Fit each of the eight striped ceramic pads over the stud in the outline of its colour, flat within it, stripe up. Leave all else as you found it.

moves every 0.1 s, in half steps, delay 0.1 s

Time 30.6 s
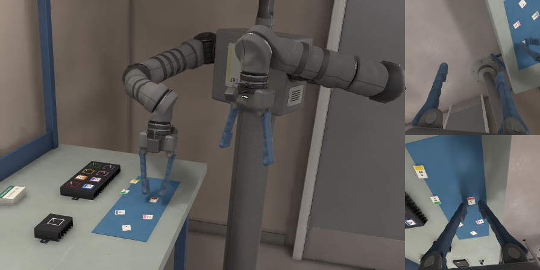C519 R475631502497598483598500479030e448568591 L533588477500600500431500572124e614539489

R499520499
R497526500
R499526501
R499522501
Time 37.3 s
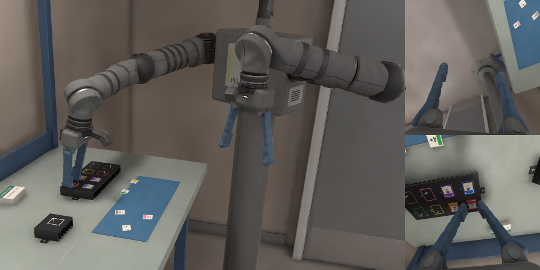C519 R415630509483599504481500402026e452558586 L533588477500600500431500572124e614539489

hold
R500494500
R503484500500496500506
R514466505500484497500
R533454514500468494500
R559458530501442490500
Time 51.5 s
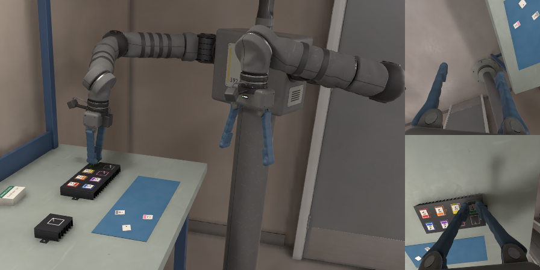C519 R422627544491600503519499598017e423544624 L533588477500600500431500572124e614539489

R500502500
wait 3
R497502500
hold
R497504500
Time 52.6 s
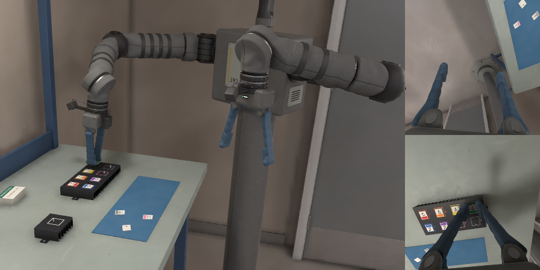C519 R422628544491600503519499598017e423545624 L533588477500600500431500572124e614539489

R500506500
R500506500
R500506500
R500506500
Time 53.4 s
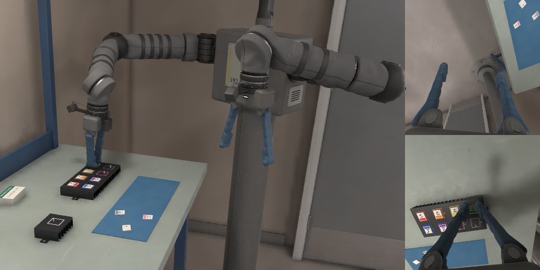C519 R422630544491600503519499598017e423546624 L533588477500600500431500572124e614539489

hold
hold
hold
hold
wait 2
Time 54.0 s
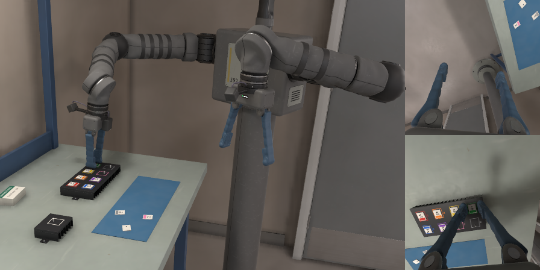C519 R422630545491600503519499598027e423546624 L533588477500600500431500572124e614539489

hold
R499490499 L489504500500504500488
R499474501 L475508501501508499472
R495448514 L449522502500518497500
R491426536 L428536504501526496460
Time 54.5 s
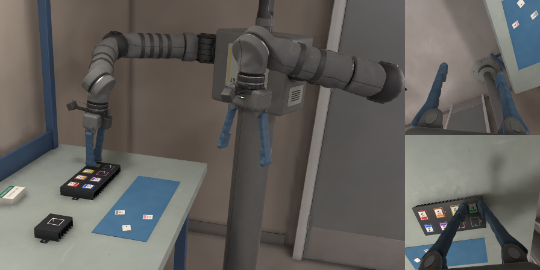C519 R422626545491600503519499598028e422544625 L529589477501600501434500575124e610540488

R485412566500500497500 L407552506500534494460
R479412593500500494500 L394562505500538494460
R476428614498500493500 L390568507500540494479
R472448624500500492500 L388570505501540496463
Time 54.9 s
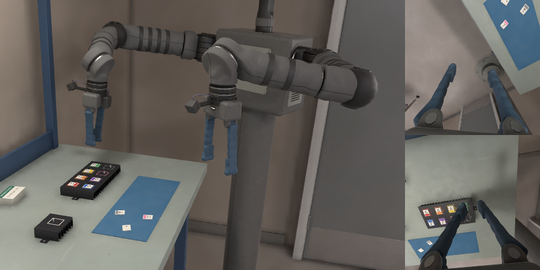C519 R418611559493600502519500598028e419535640 L512599478505600501451501587084e591546488

R473472628500500492500 L388570505501540496500
R472488627500500492500 L388570505501540496460
R473498623500500492500 L388570505500542497483e374556547
R476502611498500493500 L390568504500540497497
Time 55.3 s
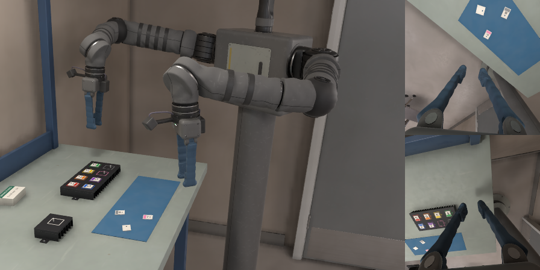C519 R414608580497600500519500598028e417535663 L493611479508600502474501596032e569554493

R482500587500500494500 L398568504500538497500
R488500560 L412568503500532497500
R493500531 L439568504500524497500
R498500511501500499500 L462564500
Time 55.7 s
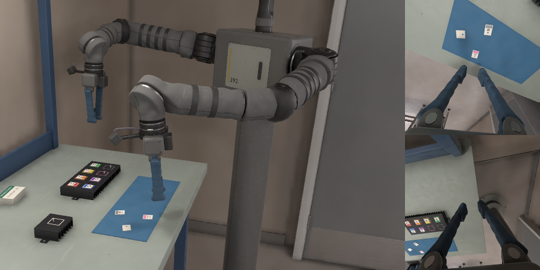C519 R411608592499600500519500598028e419536676 L477623480511599502493499600030e550561505

R500500503 L482552499497506500500
L493536499
L499520499
R500500500
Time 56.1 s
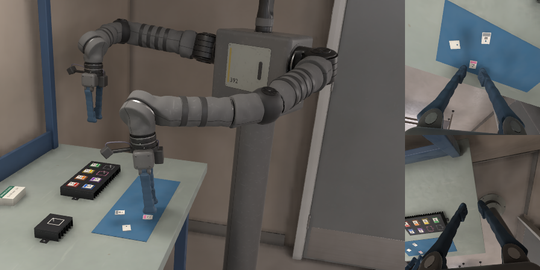C519 R411608593500600500519500598028e419536676 L475630480511599501496500600030e546564508

hold
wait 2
L500502500
L501506501501500501500
L501510501
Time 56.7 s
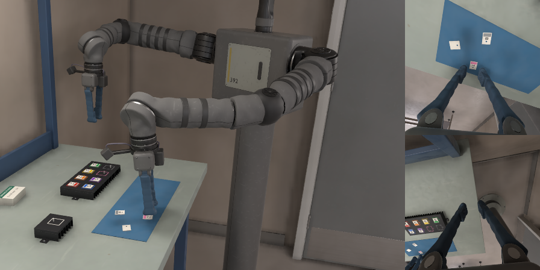C519 R411608593500600500519500598028e419536676 L475631480511599500496500600030e547565507

L501512501
L500512500
L500514500
L500514500
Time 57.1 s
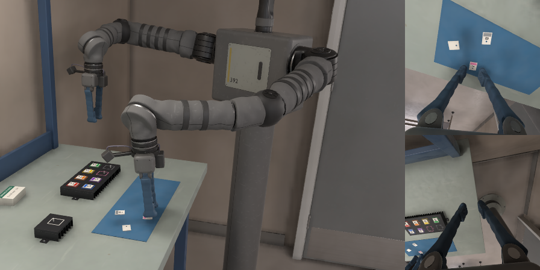C519 R411608593500600500519500598028e419536676 L475632480510599501496500600030e547566507

L500514500
L500512500
L500512500
L500514500
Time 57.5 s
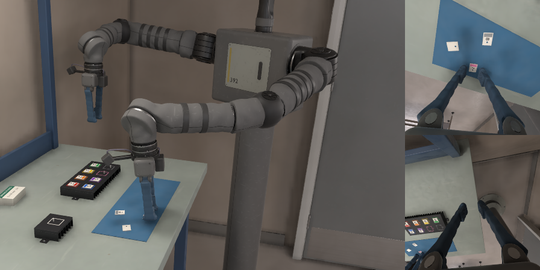C519 R411608593500600500519500598028e419536676 L475635480510599501496500600030e547567508

L500514500
L500514500
L500500500
hold
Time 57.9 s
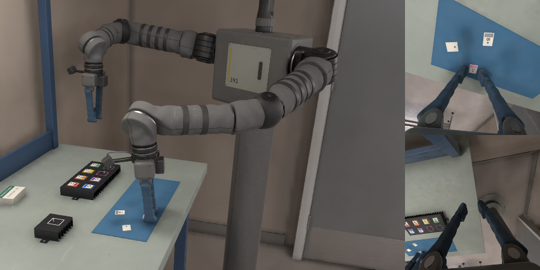C519 R411608593500600500519500598028e419536676 L475636480510599501496500600030e547567508

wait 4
L500502500
L500506500
hold
L500508500500500500481
hold
hold
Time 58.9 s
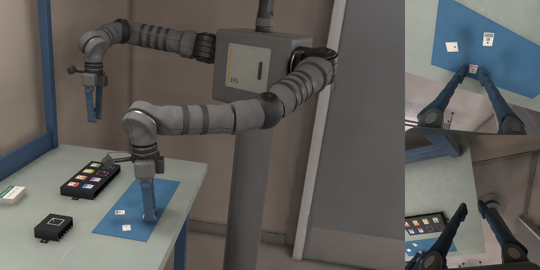C519 R411608593500600500519500598028e419536676 L475636480510599501496500600030e547567508

hold
hold
hold
hold
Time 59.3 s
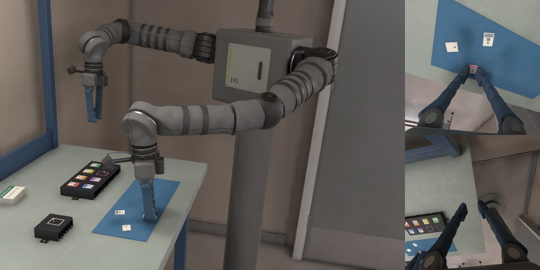C519 R411608593500600500519500598028e419536676 L475636480510600501496500600015e547567508

L500506500500500500495
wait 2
L500496500
L499482504
L488458516500502500500
L474438531499504501500
L451438558499508504500
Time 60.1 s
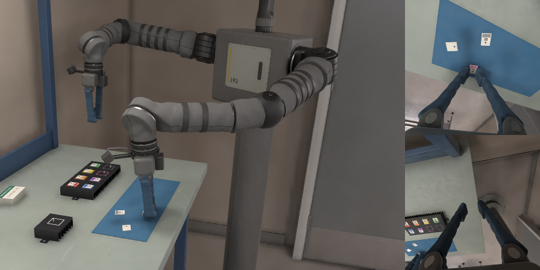C519 R411608593500600500519500598028e419536676 L474631482509600500497500600015e547565508

L432450582499510504500
L416470602499514507500
L410486608497514506500
L409496612497516509500
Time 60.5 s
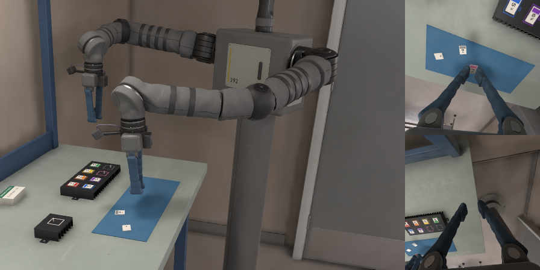C519 R411608593500600500519500598028e419536676 L461624497506600498504501600015e539562514

L408498614497514509500
L405498614497516509500
L406500612497514509500
L415500604496514507500
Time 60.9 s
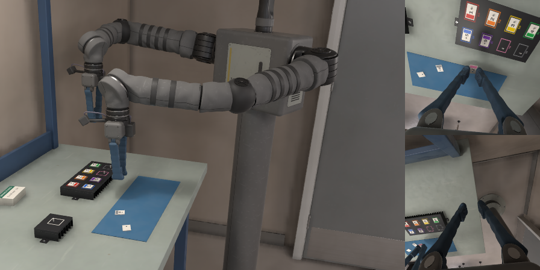C519 R411608593500600500519500598028e419536676 L445624517502600497513503599015e526561528

L427502588496512507500
L447506563
L467514538499504504500
L484516518
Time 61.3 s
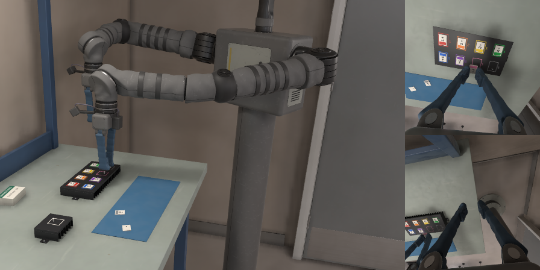C519 R411608593500600500519500598028e419536676 L434625529499600495518505598015e518559542

L495516506
hold
hold
hold
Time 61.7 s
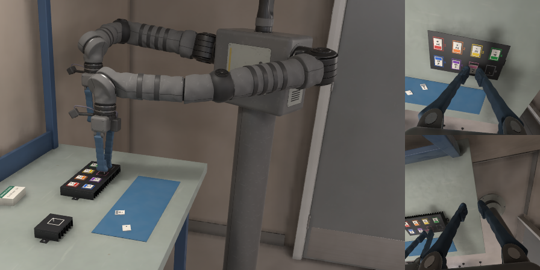C519 R411608593500600500519500598028e419536676 L434627530498600495518505598015e518560542

hold
L500504500
L503508500
L503510500
L501508499
L500508500
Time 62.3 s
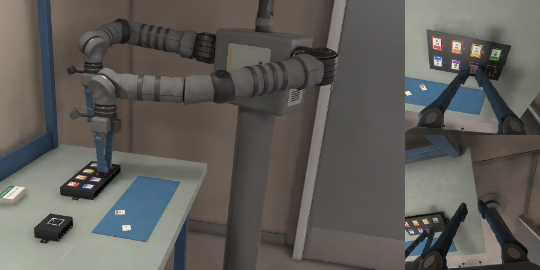C519 R411608593500600500519500598028e419536676 L434628530498600495518505598015e518560542

L500508500
L500506500
L500506500
L500506500
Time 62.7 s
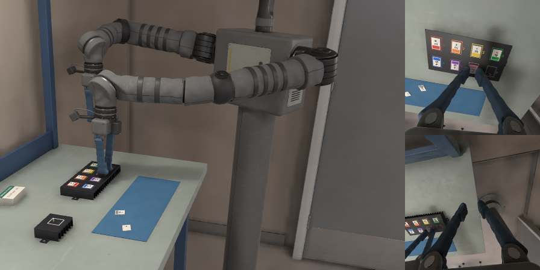C519 R411608593500600500519500598028e419536676 L434629530498600495518505598015e518561542

L500508500
hold
hold
hold
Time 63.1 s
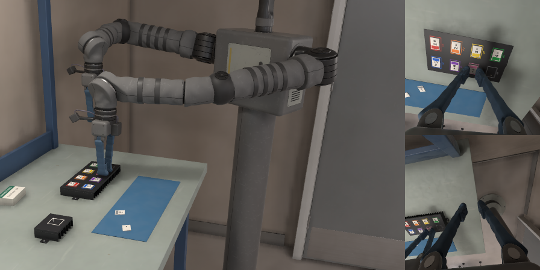C519 R411608593500600500519500598028e419536676 L434630530498600495518505598015e518561543

L500502500497500500512
hold
hold
hold
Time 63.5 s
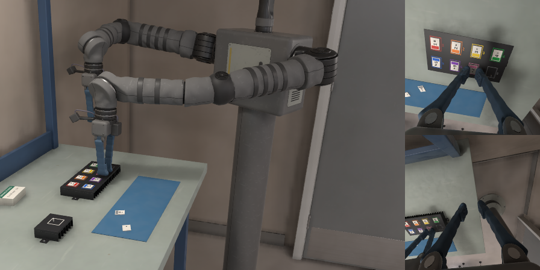C519 R411608593500600500519500598028e419536676 L434630530498600494518506598014e518561542

hold
hold
hold
hold
L500494503
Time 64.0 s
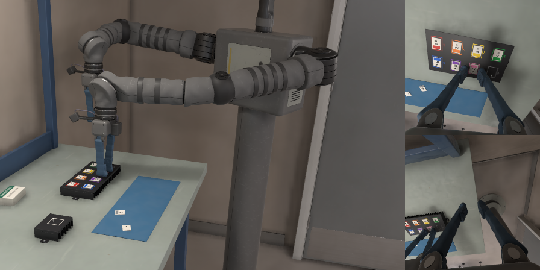C519 R411608593500600500519500598028e419536676 L434630529498600494518506598026e518561542

L500484500501500501505
L505466486501498501500
L513454463502492504500
L524458433502486507500e537488425
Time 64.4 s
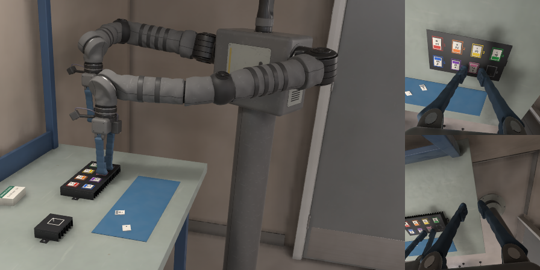C519 R411608593500600500519500598028e419536676 L434627528498600494518506598030e520560539

L535472404502480510500
L542486381503476511500
L545496372505474513500
L545502370506472514500
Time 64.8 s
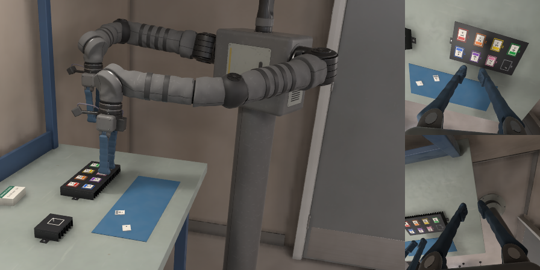C519 R411608593500600500519500598028e419536676 L440622512492600495506506600031e529560523

L546508371506472514500
L542518381508474512500
L537530395505478510500
L526538425503484508500
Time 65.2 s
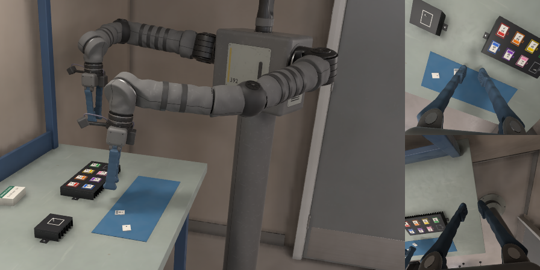C519 R411608593500600500519500598028e419536676 L448623491485599497489501599031e539563514

L515540454
L506530479
L501522493
hold
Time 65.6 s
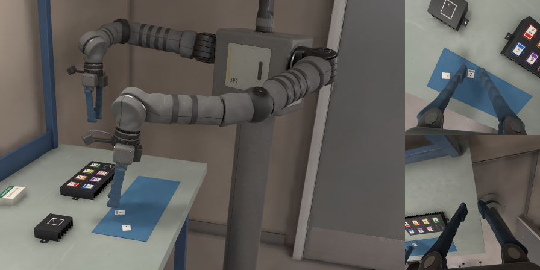C519 R411608593500600500519500598028e419536676 L451630483483598497484500599031e541565513

L500506500
hold
hold
L501510501
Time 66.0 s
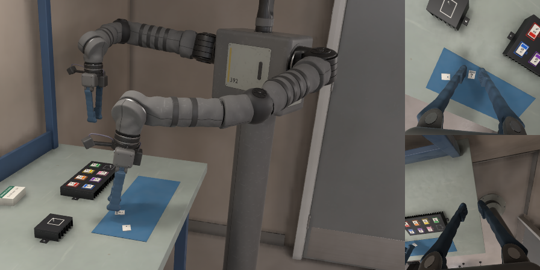C519 R411608593500600500519500598028e419536676 L451631483483598497484500599031e541566513

L501518501
L503526500
L501526499
L500522500
